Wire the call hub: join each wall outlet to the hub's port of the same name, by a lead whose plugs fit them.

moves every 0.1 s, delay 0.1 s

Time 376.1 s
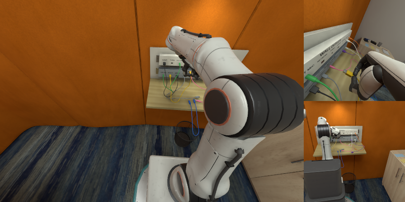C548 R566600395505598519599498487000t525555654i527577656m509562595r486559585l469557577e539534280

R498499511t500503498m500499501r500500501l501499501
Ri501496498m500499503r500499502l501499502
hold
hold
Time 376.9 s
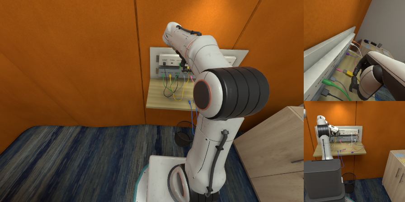C548 R565598407508598519599495485000t524555654i527577657m510562597r486559586l470557578e537537291

R501498511501502498500
hold
Rm499500501r500500501l501500501
hold
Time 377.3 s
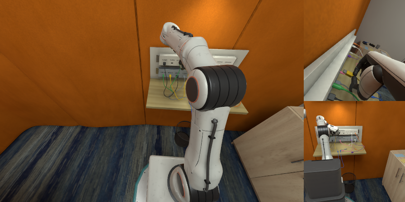C548 R565598412512597519598491482000t524555654i527577657m510562597r486559586l470557578e536540297

R500500500
R501500503501500499500
R501500506501501498500m500500499r500500499l500500499
R501500506m500501497r500500497l500501498
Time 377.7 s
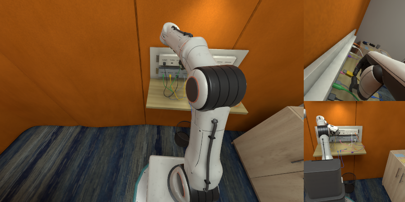C548 R565598412512597520598491482000t524555654i527577657m509562597r486559587l470557578e536540297

R501500505r500501497l500501497
R501499503m500501497r499501497
R501498502
R501497501502500500500
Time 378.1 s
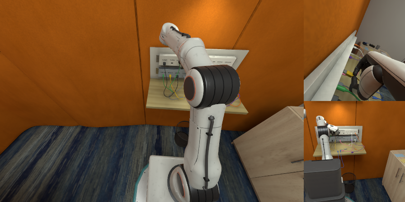C548 R566598415514597520598490481000t524555654i527577657m509563594r486560583l469558576e536542300

R501495500503500500500t501504499
R500494500504500500500
R500494501504500500500m500499501r500500501l501500501
R500496502m500499502
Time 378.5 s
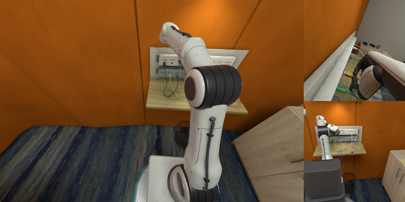C548 R566597416514596524598491481000t523556654i527577657m509563593r485560583l469558575e536541299

R500498503m500499502r500499502l501500502
Rm500500502r500499502l501499502
Rm500500502
Rt502504498i501495497m500500501
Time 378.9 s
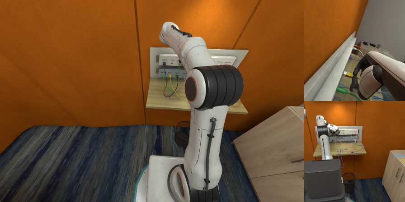C548 R566596417514596526598491480000t523556654i526577657m509562595r486559585l470557577e536541299

Ri501494497r500500499l500501499
Rt502505498m500500499
R501499504i501493497
R501499506t502506497i501492496m500501500r500500501l501500501
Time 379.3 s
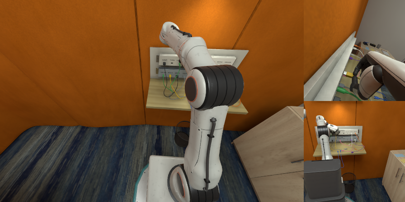C548 R566596417514596526598491480000t523557654i526577657m509562596r486559585l469557577e536541299

R501499508t503506497m500500501
R500499510t504507496i502491495
R500498511t504507496i502490495r500500499
R500497513
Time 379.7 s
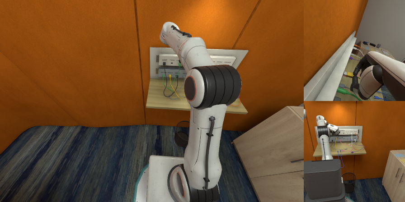C548 R566596418514596525598492480000t521558654i526579657m509562596r486559586l470557578e536541300

R500497514500499499500t504507496i502487494m500500499l500500499
R499497515
R498498515
R497501514t508504500i504483491m500501499r500501499l501500499
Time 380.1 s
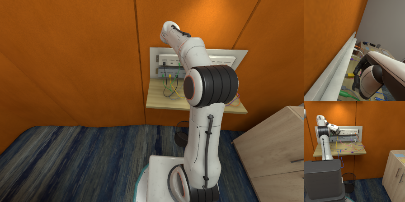C548 R567595420514596526597491479000t517564650i525582660m509562595r486559585l469557577e535542302

R495502513
hold
Rt509503499i502480489m500500499r500500499
hold
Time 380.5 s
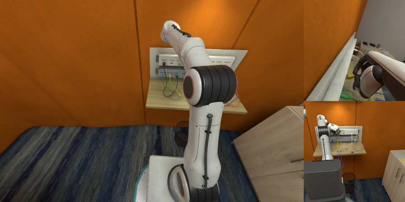C548 R568595420514595526597491478000t517565650i527584660m509563595r486559584l470557576e535543303

hold
R493503511t510504499i504478489m500500499r499501499l500501499
R493503512
R493503513t511505498i505477488m500500499r500501498l500501499
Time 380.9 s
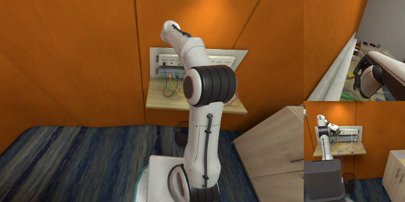C548 R568595421514595526597491479000t515565650i525583660m509563593r486560583l469558576e535543304

R493503514
Rt511506498i505476486m500501498l501500499
R492504514
Rt510505499i505474486r499500499l501500499
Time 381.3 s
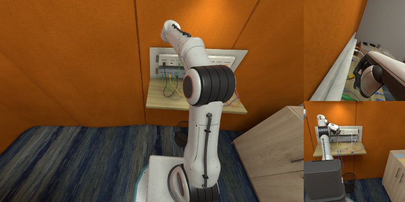C548 R568595421515595526597491478000t515569648i525584660m509563592r486560582l469559574e535543304

R491505512t511502500i505476487
Rt510499502i504479489
Rt510496503i503481491m500499502r500500501l501500501
Rt510494504i503484493m500499503r500499503l501499502
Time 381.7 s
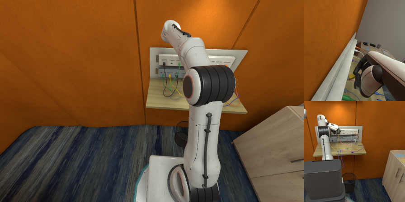C548 R568595422515595527597491479000t516570648i526584661m509564591r485560581l469559574e535543305

Rt510492505i502486494m500499505r500499504l501499504
Rt510492505m500499505r500499504l501499504
R492504507m500499504r500499504l501499503
R495503501m500500503
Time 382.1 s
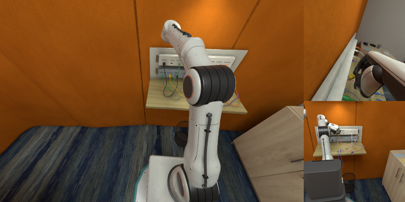C548 R568594422514595527597491479000t515569648i525584661m509562596r486559586l470557578e535543304

R496502497
R495502495
R495503496
R496502496t506499502m500500499r500500499
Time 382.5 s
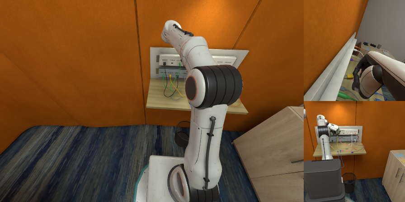C548 R568595418514595526598491480000t519563651i526579660m509562599r486558588l470556579e536541300

R497502494t505501501i502490494m500500498l500500499
R498501491t504502500i502491495m500500497r500501498l500501498
R499500487t503502500i501493496r500501497
R499499484m500501498l501501498
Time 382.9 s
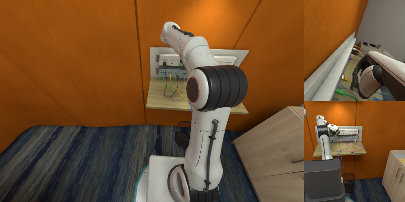C548 R567596415514596526598491481000t523560653i527575658m509562596r486559586l469557578e536540297

R499500484t502504499i501493495
Rt503504499i502492495m500501498r500501498l501500499
Rt503505499m500500498l500500499
R501499499t503505498i502491494m500500498r500501498l500501498
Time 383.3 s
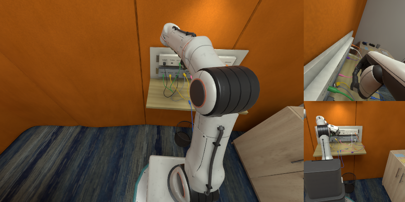C548 R566596410514596526598491481000t523560653i527575658m509563594r486559584l470558576e537538292

Ri501491495m500501497r499501497l500501497
R501502496499499500500t502502499i501494496m500500497l500500498
R502508487497497501500t502497500i500500497m500499502r500499502l501499502
R504516479495495502500t501490501i499508498m500499505r501496506l501498507
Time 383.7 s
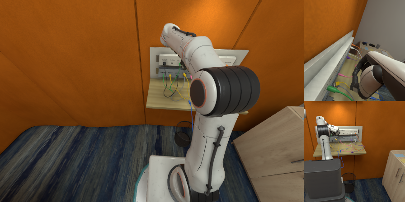C548 R566596410514596525598490481000t523560653i527575658m509564591r485560581l469558573e537537291

R506523473493493503500t501488502i498511499m499501511r500498507l501498510
R507530474492492503500m499499510r500499505
R507537480492493503500i499504501m500499507r500500503l501499504
R507540488492493502500m500500503r500500503
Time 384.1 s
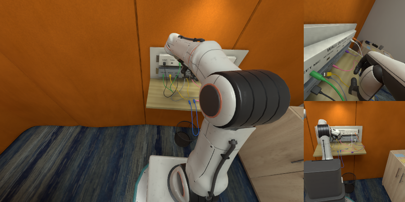C548 R569608398508598516600493493005t524548654i525586657m509562603r486557589l470556584e539534283

R506541494492493502500m500500502r500500503
R505536496494494502500t500501500r500500503
R505529497495496502500m500500501
R503517498497497501500
